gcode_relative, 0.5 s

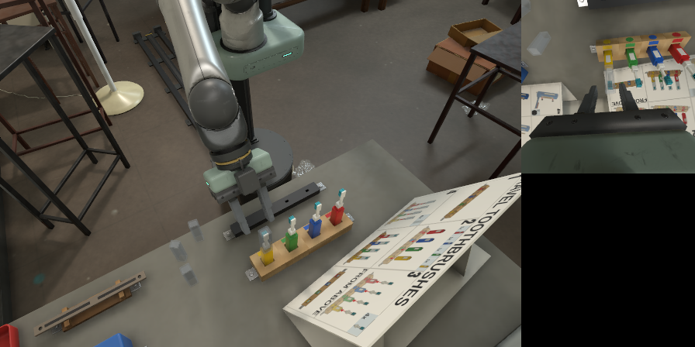R 735 -332 167, 50 0 -86, 0 100 0, 40. Camera 1018 -453 688, -56 27 -78, 50 87 -6

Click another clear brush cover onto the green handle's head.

G91 G1 X-20.7 Y-74.2 Z-27.9 A0.1 B-3.0 C1.7 S39.7
